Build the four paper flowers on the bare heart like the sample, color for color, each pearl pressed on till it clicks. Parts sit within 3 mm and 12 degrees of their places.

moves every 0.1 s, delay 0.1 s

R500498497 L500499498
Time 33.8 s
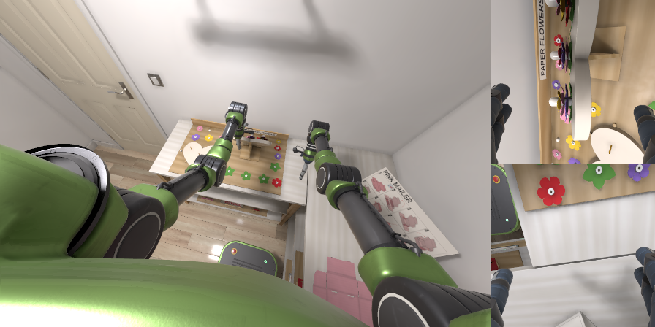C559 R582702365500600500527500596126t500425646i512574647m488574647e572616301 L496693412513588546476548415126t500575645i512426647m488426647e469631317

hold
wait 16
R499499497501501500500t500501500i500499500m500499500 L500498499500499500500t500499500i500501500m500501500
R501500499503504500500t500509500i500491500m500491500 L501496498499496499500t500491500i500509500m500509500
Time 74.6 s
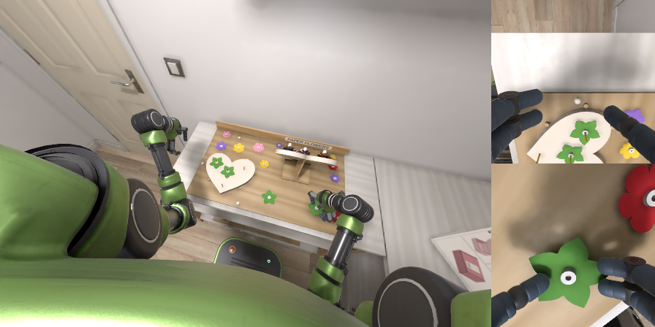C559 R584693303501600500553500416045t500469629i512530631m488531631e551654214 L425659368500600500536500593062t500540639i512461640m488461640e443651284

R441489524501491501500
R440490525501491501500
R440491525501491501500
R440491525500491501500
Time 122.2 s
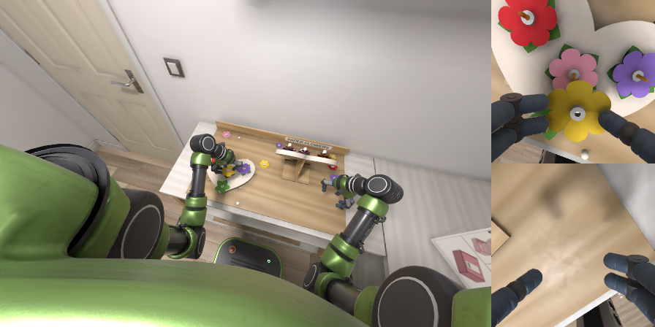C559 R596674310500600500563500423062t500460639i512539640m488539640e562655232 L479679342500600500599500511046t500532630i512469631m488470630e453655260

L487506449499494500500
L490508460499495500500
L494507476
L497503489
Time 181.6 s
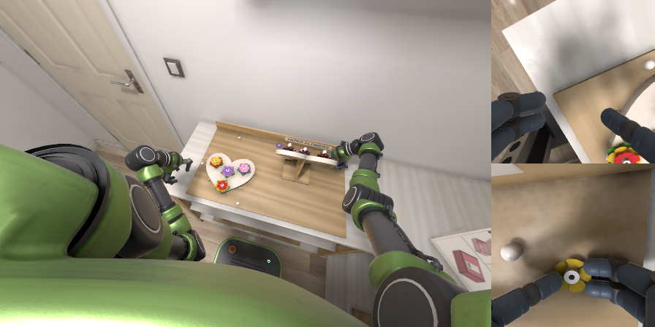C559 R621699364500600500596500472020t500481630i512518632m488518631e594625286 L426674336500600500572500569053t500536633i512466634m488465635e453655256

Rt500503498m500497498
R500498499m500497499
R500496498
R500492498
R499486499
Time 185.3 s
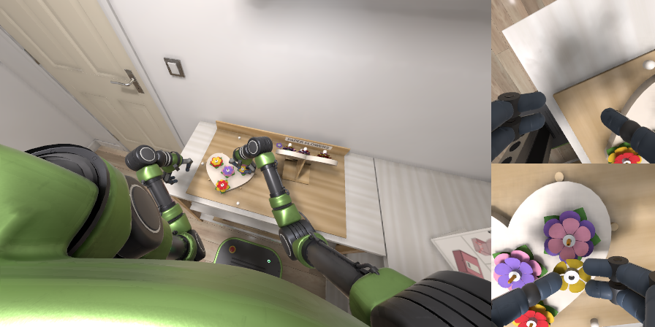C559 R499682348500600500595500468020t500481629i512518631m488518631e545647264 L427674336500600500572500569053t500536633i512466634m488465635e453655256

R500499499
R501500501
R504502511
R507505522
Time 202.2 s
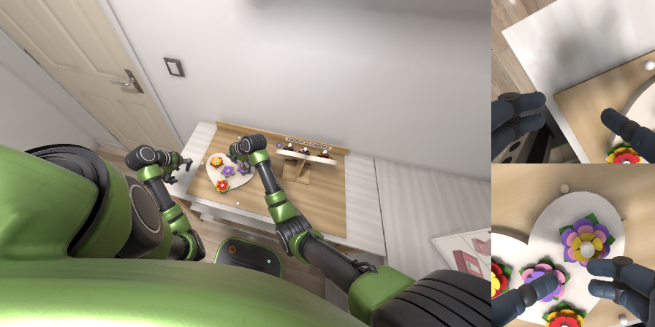C559 R495681353500600500586500449027t500477629i512521631m488521631e542645266 L427674336500600500572500569053t500536633i512466634m488465635e453655256

R527478528498501492500t500484509i500517509m500516509
R535479537498501490500t500487509m500514509
R541481542498501488500
R545483542498500488500
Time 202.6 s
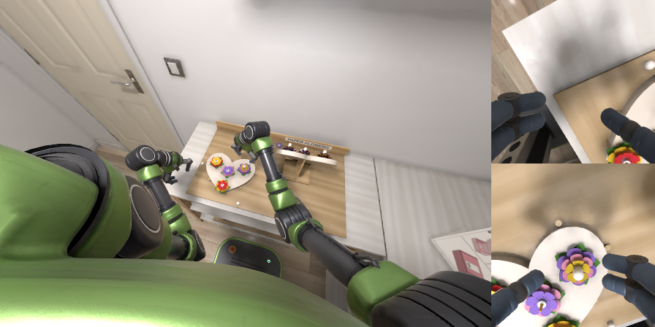C559 R504674364510600498585491448060t500461638i512538639m488538639e541640275 L427674336500600500572500569053t500536633i512466634m488465635e453655256

R547483540497500488500
R549484538498500488500
R552486534498500488500
R555488530499501488500
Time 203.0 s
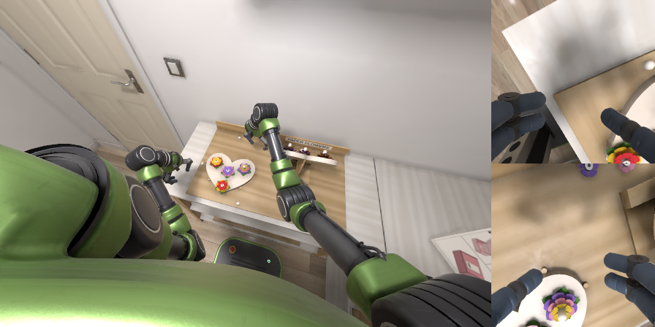C559 R521669378524597495583476449062t500460639i512539640m488539640e542630289 L427674336500600500572500569053t500536633i512466634m488465635e453655256

R559489522499501488500
R561491515500501488500
R563494506500501487500
R563498499501502486500
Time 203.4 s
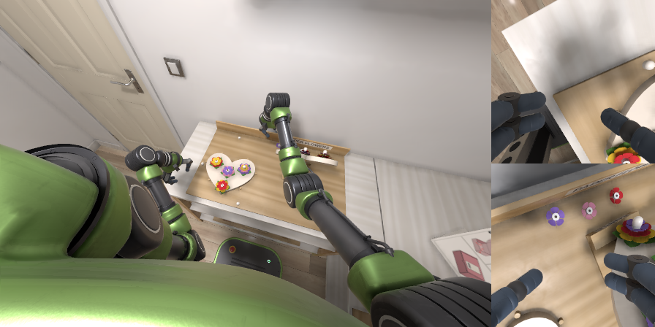C559 R542665386538592493578464448062t500460639i512539640m488539640e547623296 L427674336500600500572500569053t500536633i512466634m488465635e453655256

R563504493500503486500
R562510490500503486500
R561516490499504487500
R559523491498505487500
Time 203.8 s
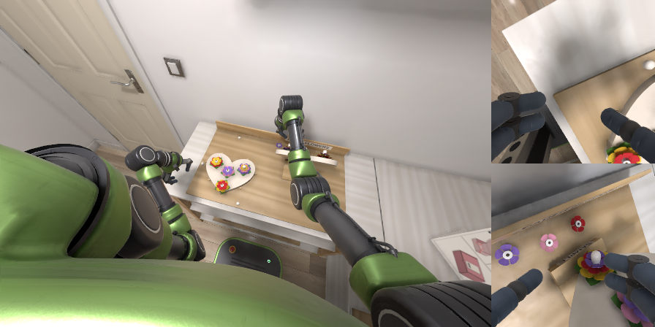C559 R564667385553585491569452446062t500460639i512539640m488539640e553626295 L427674336500600500572500569053t500536633i512466634m488465635e453655256

R557529493497505488500
R553534494496505488500
R541535495497504491500
R529532497498503493500
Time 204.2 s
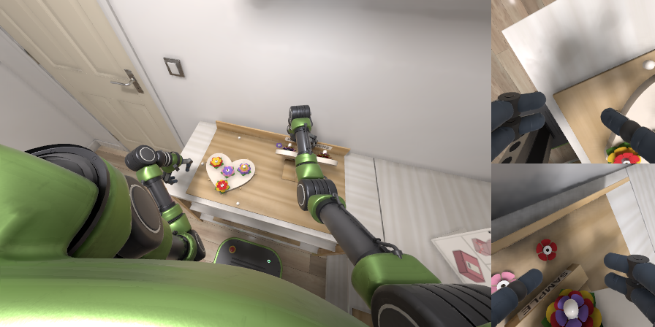C559 R584677382564576484557440444062t500460639i512539640m488539640e558627294 L427674336500600500572500569053t500536633i512466634m488465635e453655256

R515521498
hold
R501502498500500500500
hold
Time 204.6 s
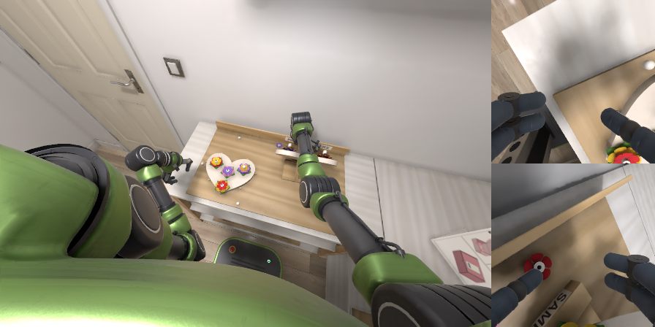C559 R590684382567572482553437444062t500460639i512539640m488539640e560625296 L426674336500600500572500569053t500536633i512466634m488465635e453655256

hold
R507504497
R512508495
R512510495
R506508497
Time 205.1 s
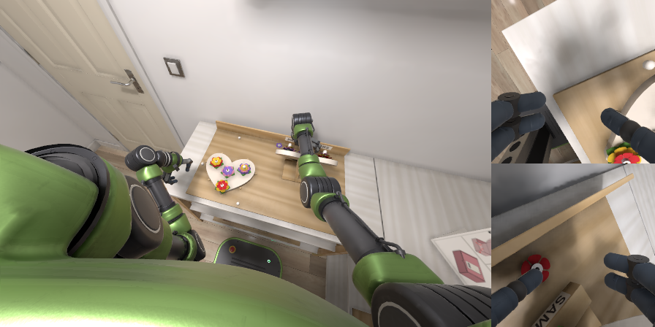C559 R592686381567572482553437444062t500460639i512539640m488539640e562626295 L427674336500600500572500569053t500536633i512466634m488465635e453655256

R502507499
R501506499
R502504498500501500500
R504502495500503500500
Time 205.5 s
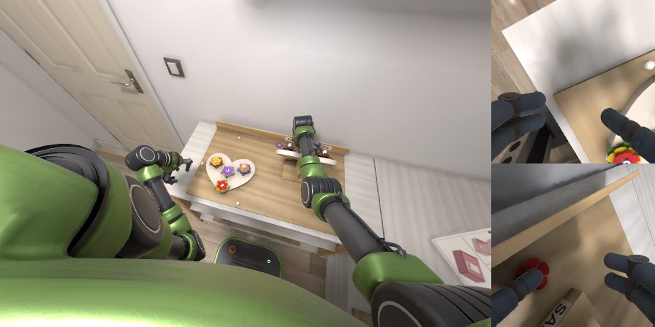C559 R593689381566572482553437444062t500460639i512539640m488539640e562626295 L427674336500600500572500569053t500536633i512466634m488465635e453655256

R509500491500507500500
R514500487500510500500
R518500484500513500500
R520500483500515500500t500499500
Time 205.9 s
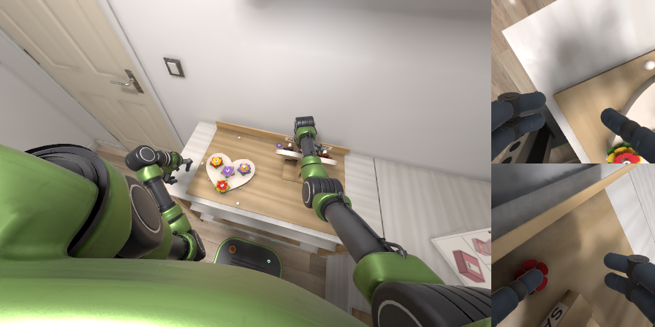C559 R596689379565572477550437440062t500460639i512539640m488539640e563626295 L427674336500600500572500569053t500536633i512466634m488465635e453655256

R522500482500516500500
R522500481500517500500
R522500481500517500500
R521499482500516500500
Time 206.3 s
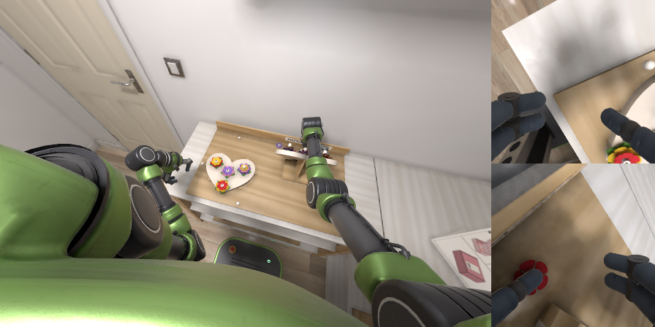C559 R603689372558573464536437431062t500460639i512539640m488539640e568626294 L427674336500600500572500569053t500536633i512466634m488465635e453655256

R515498487500511499500
R508495493
R503490497
R501485499500499501500
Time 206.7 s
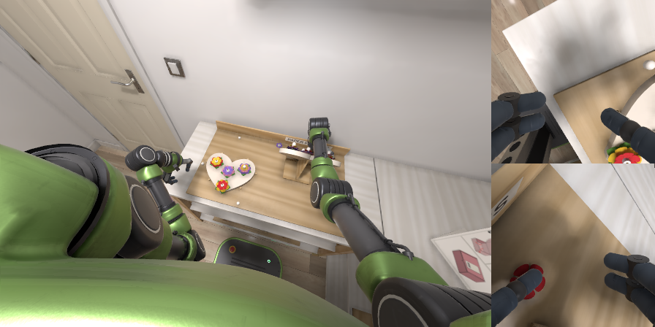C559 R608688368554572457526437427063t500460639i512539640m488539640e569627294 L427674336500600500572500569053t500536633i512466634m488465635e453655256

R499481498500497504500
R497480495500495508500
R498480494501492513500
R499482495503490517500
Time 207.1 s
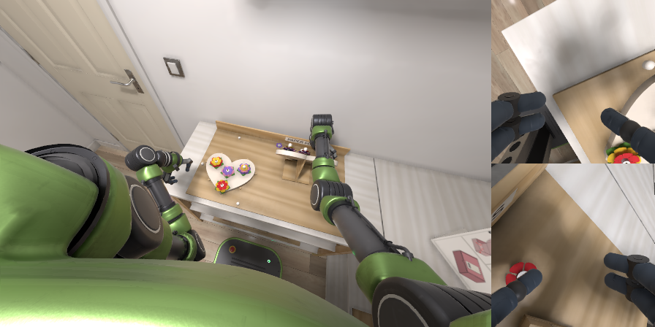C559 R608683367552575459531438428063t500460639i512539640m488539640e570628292 L427674336500600500572500569053t500536633i512466634m488465635e453655256

R501486499505488518500
R503492501506488519500
R505497503506488518500
R506501503507489518500
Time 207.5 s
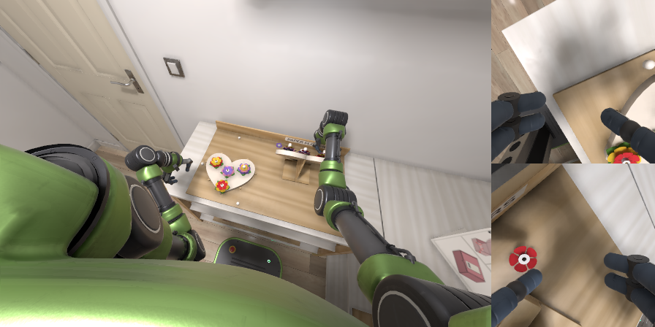C559 R607679367540586469553450431063t500460639i512539640m488539640e574631289 L426674336500600500572500569053t500536633i512466634m488465635e453655256

R506505502508488517500
R506507501509487517500
R505510501509486516500
R503512502509486515500
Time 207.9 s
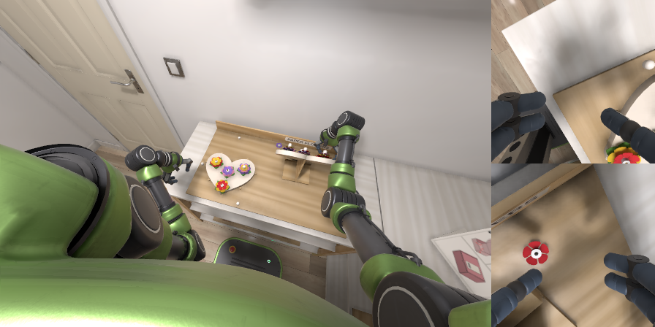C559 R609680369524595482571470437063t500460639i512539640m488539640e579631286 L426674336500600500572500569053t500536633i512466634m488465635e453655256

R499515504509485515500
R494518507508485514500
R491518511507486512500
R489517512505489509500
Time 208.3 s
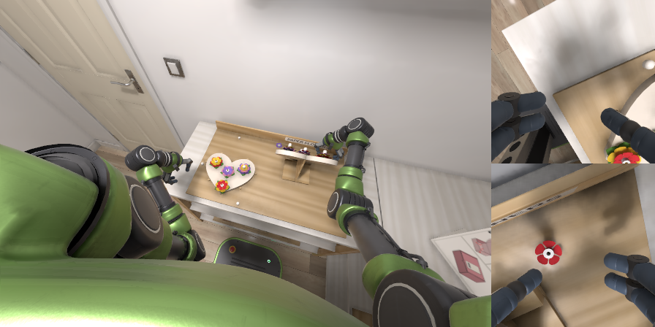C559 R608685371508600495586490449063t500460639i512539640m488539640e584631285 L426674336500600500572500569053t500536633i512466634m488465635e453655256

R492511509503493506500
R495505504
hold
hold
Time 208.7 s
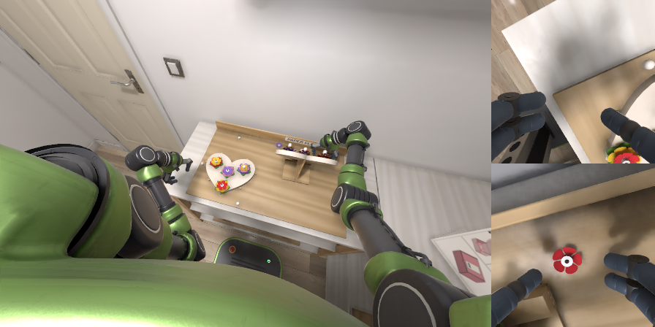C559 R605690374500600500591500458063t500460639i512539640m488539640e586627288 L426674336500600500572500569053t500536633i512466634m488465635e453655256

hold
R499500499t500504494i500496494m500496494
R499502499t500510490i500495493m500490490
R498502500t500505493i500495493m500495493
R498502500t500504496i500495496m500496496
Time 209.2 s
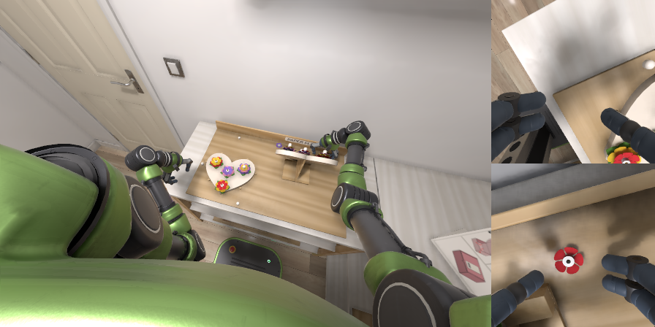C559 R605691375500600500591500458050t500466632i512534634m488532633e586627288 L426674336500600500572500569053t500536633i512466634m488465635e453655256

R497502500t500499500i500499500m500501500
R497502500500501500500t500504498i500497500m500498499
R497502500t500502499i500498499
R498504500t500504499m500498499
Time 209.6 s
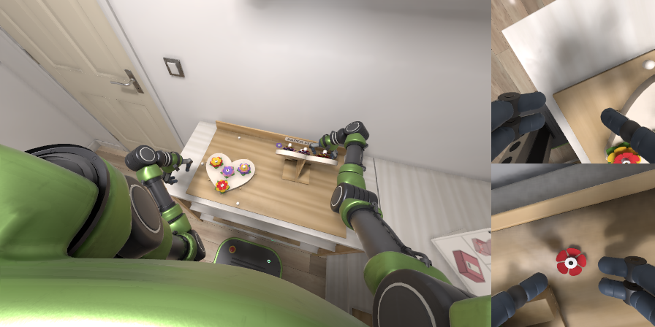C559 R604692375500600500591500458047t500468630i512531632m488531632e586627288 L426674336500600500572500569053t500536633i512466634m488465635e453655256

R499512499t500510496i500493496m500493497
R499520499t500501500i500499499m500499499
R499521499t500497501m500501500
R500515499t500495502
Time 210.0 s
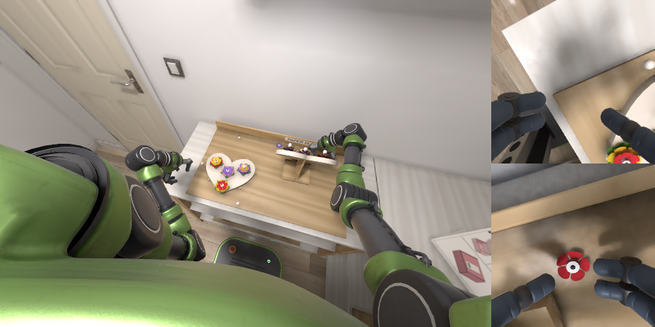C559 R603697375500600500590500457036t500474628i512527629m488527630e586626289 L426674336500600500572500569053t500536633i512466634m488465635e453655256

R500507499m500501501
Ri500501501
hold
hold
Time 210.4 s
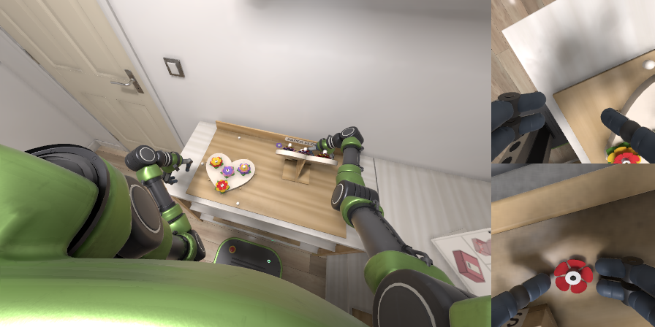C559 R603700375500600500590500457042t500470629i512529630m488529631e586626290 L426674336500600500572500569053t500536633i512466634m488465635e453655256

hold
Rt500504500i500496500m500496500
Rt500512500i500488500m500488500
Ri500488500m500488500
Rt500512500i500488500m500488500
Rt500500499i500500499m500500499
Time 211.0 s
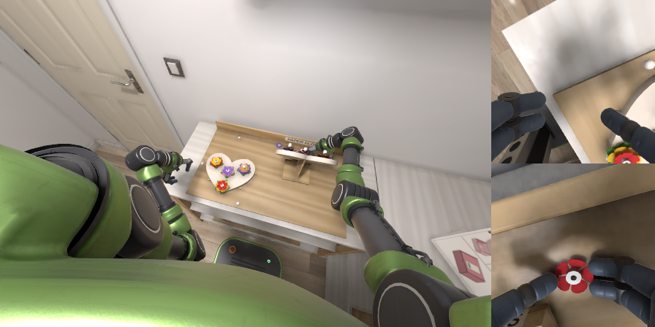C559 R603700375500600500590500457025t500479629i512521631m488520631e586626290 L426674336500600500572500569053t500536633i512466634m488465635e453655256

Rt500502499i500497499m500497499
R500501499t500503499
R500498499
R500496499
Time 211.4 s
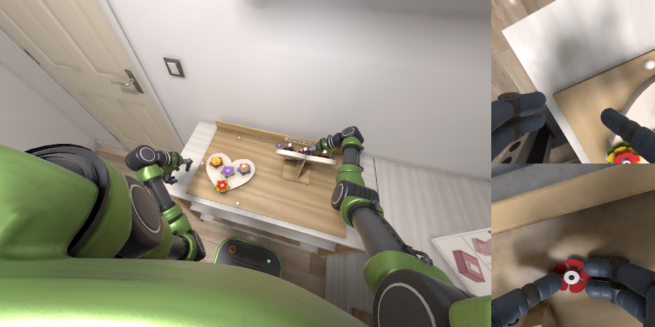C559 R604699375500600500590500457020t500481629i512518631m488518631e586626290 L426674336500600500572500569053t500536633i512466634m488465635e453655256

R500492498
R499486499
R497477499
R493467500501500499500
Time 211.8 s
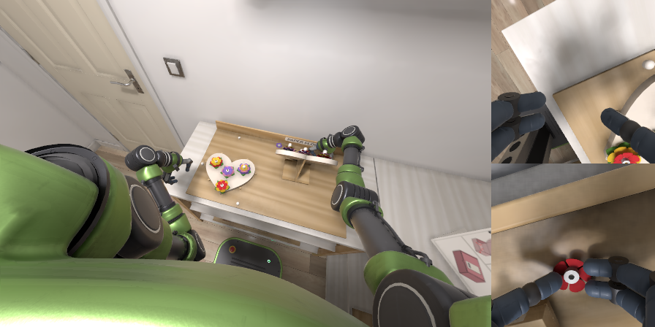C559 R603697375500600500590500457020t500481630i512518631m488518631e586627289 L426674336500600500572500569053t500536633i512466634m488465635e453655256

R483456501502499499500
R472450502503498499500
R460450504503498499500
R452456505502498499500
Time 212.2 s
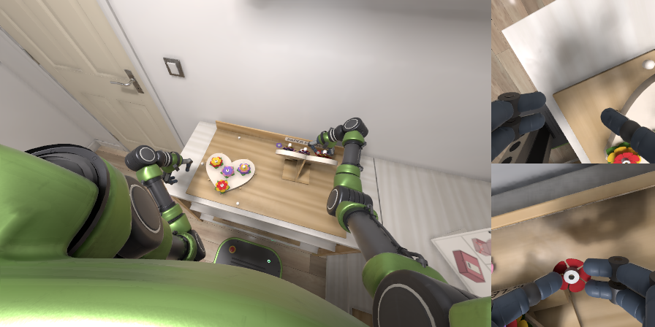C559 R599684376501600502591500458020t500481630i512518631m488518631e582630287 L426674336500600500572500569053t500536633i512466634m488465635e453655256

R445465508502498500500
R441473511501498500500
R438482513500498500500
R436489514499498500500
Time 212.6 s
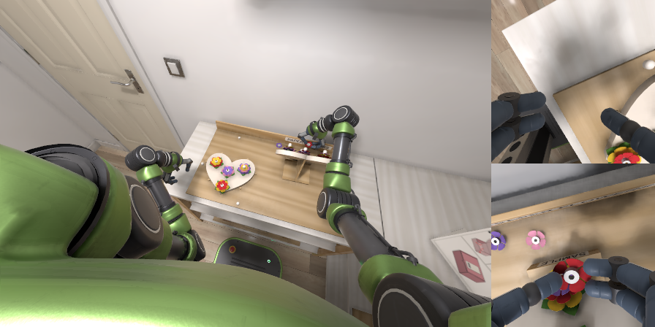C559 R580670379502600505592500460020t500481630i512518631m488518631e574632287 L426674336500600500572500569053t500536633i512466634m488465635e453655256

R435496513498498500500
R435501511
R435504507498499501500
R435507502498499501500
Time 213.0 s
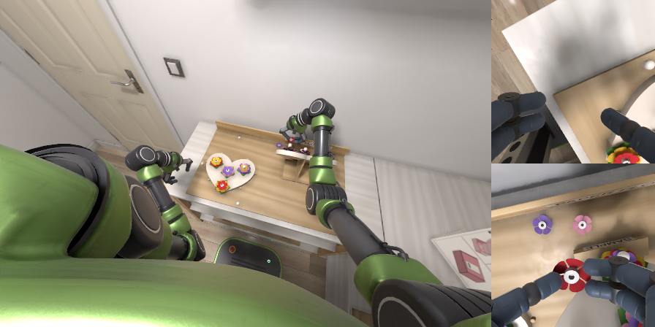C559 R558668384502600503593499463020t500481630i512518631m488518631e565630291 L427674336500600500572500569053t500536633i512466634m488465635e453655256

R435508495498499501500
R436509488
R438509480499500500500
R440508474500501500500
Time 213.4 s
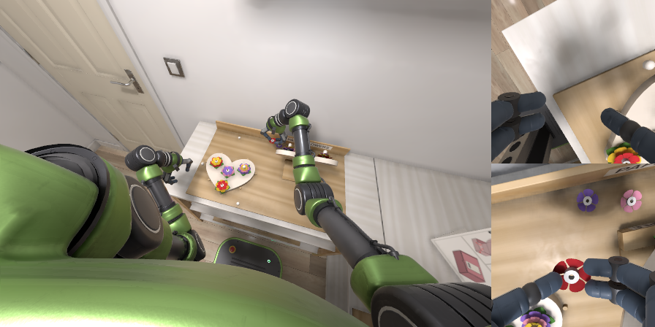C559 R534671383502600500593499464020t500481630i512518631m488518631e555630291 L427674336500600500572500569053t500536633i512466634m488465635e453655256

R442507468500502501500
R445507464
R447507461
R448507460500501501500
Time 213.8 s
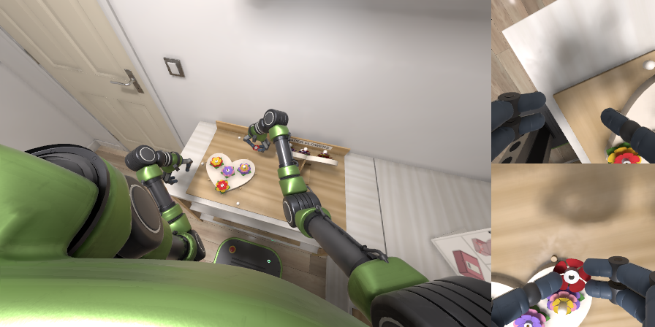C559 R513674373501600500592499462020t500481630i512518631m488518631e547635283 L427674336500600500572500569053t500536633i512466634m488465635e453655256

R448508459500502501500
R449509458
R449510457500502501500
R451511458
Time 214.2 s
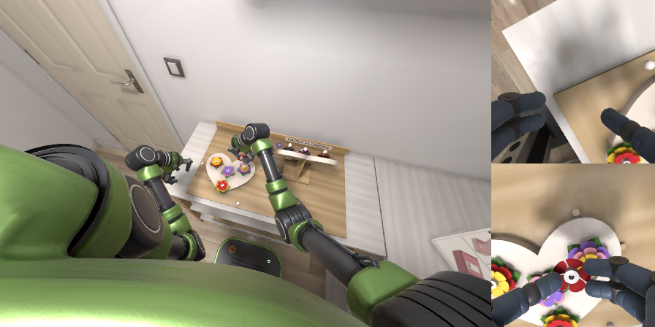C559 R493677357501600500592499460020t500481630i512518631m488518631e540642271 L427674336500600500572500569053t500536633i512466634m488465635e453655256

R458512464500502501500
R468513472
R481509483
R492504492
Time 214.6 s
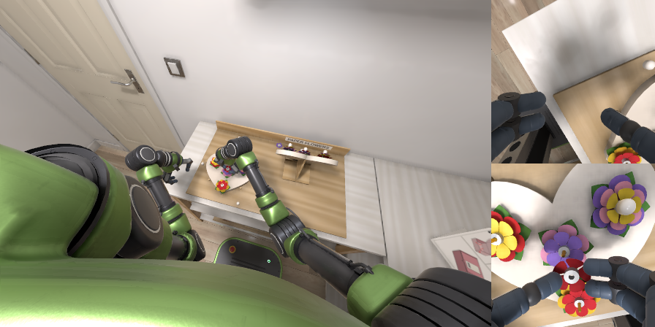C559 R479681346500600500591500458020t500481630i512518631m488518631e537644266 L427674336500600500572500569053t500536633i512466634m488465635e453655256

hold
hold
hold
R506502511
